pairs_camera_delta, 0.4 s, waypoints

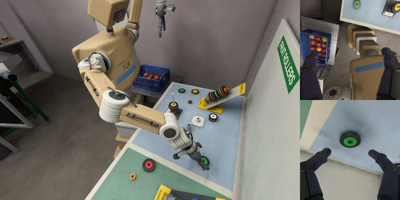R 245 271 645, 59 56 59, -17 -63 76, 79, tips 0 -48 146, 0 47 147. L 83 -457 914, 11 75 65, -25 65 -72, 126, tips 0 75 146, 0 -74 147. Base. Camera 704, -11 -75 -65

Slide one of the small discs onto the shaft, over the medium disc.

R: position x=+5 y=+9 z=+9 grip=-11 thumb thumb_x=+0 thumb_y=+6 thumb_z=+0 index index_x=+0 index_y=-5 index_z=+0 | L: position x=+0 y=+0 z=+0 rotation rx=+0.0 ry=+0.0 rz=+0.0 | base forward=+0 left=+0 turn_left=+0.0
